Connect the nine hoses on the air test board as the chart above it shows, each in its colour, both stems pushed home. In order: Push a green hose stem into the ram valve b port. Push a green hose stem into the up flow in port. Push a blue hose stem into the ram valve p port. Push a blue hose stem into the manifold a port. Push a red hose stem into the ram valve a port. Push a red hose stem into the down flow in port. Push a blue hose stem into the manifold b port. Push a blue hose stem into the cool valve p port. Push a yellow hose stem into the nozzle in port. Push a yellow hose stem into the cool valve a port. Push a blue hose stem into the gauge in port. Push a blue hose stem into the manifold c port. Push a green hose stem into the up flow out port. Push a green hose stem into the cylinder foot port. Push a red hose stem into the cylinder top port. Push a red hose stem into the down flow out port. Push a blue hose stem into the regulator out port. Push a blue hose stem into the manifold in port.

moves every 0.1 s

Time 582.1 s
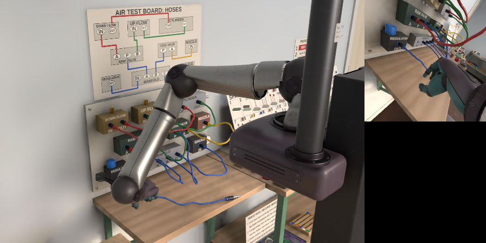C520 R468668518490593536540471587010t515529624i515565626m507543574r490540566l479539559e503564519

R553510500486486482500
R554507505487487482500
R556505509488486481500
R557503511489487481500
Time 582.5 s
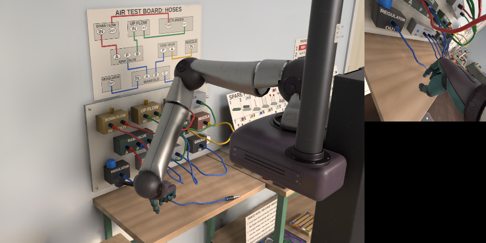C520 R485671518504597522522478595010t515529624i515565626m507543574r490540566l478539560e509560528

R557502514490486480500
R557501515490487480500
R556500518491486479500e521485520
R554499520492487479500e520486518
